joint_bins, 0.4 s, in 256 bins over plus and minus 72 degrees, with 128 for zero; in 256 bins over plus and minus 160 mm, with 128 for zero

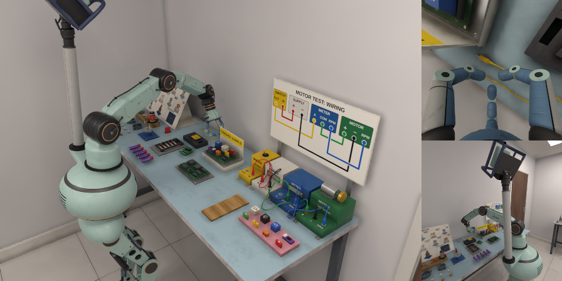R joints -16 61 56 -30 66 -52, 637 71 57, 4 -44 -90, 14 89 -43, 26, tips 0 -21 132, 18 11 132, -18 11 132. Torso joints 299. Base. Camera -390 -1388 998, 49 73 -48, 83 -56 -2

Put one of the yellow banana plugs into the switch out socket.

129 134 124 122 132 118 46 128 128 128 128 128 128 128 128 128 128 128 128 128
